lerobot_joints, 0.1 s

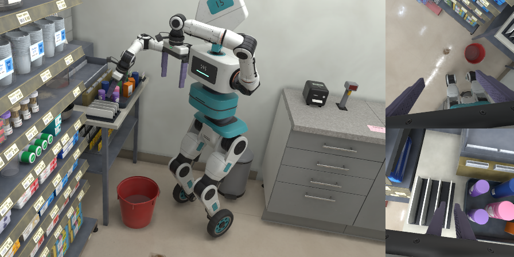R joints 94 65 -94 110 -113 89 -88, 498 -386 114, 28 -29 -92, -71 -70 0, 22. L joints 143 20 -114 80 -42 98 -128, 428 107 381, 0 0 -100, 0 -100 0, 128. Torso joints 326. Base. Camera 1307 1252 952, -59 -64 -49, -78 62 12
{"right_j1.pos": 93.7, "right_j2.pos": 64.6, "right_j3.pos": -94.5, "right_j4.pos": 110.3, "right_j5.pos": -112.6, "right_j6.pos": 88.9, "right_j7.pos": -88.3, "right_grip.pos": 17, "left_j1.pos": 142.9, "left_j2.pos": 20.2, "left_j3.pos": -114.0, "left_j4.pos": 79.6, "left_j5.pos": -42.0, "left_j6.pos": 98.1, "left_j7.pos": -127.9, "left_grip.pos": 100, "t1.pos": 326.1, "forward.pos": 0.0, "left.pos": 0.0, "turn_left.pos": 0.0}

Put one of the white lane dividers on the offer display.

{"right_j1.pos": 92.6, "right_j2.pos": 64.5, "right_j3.pos": -95.0, "right_j4.pos": 110.5, "right_j5.pos": -114.1, "right_j6.pos": 87.8, "right_j7.pos": -88.0, "right_grip.pos": 17, "left_j1.pos": 142.9, "left_j2.pos": 20.2, "left_j3.pos": -114.0, "left_j4.pos": 79.5, "left_j5.pos": -42.0, "left_j6.pos": 98.1, "left_j7.pos": -127.9, "left_grip.pos": 100, "t1.pos": 326.1, "forward.pos": 0.0, "left.pos": 0.0, "turn_left.pos": 0.0}
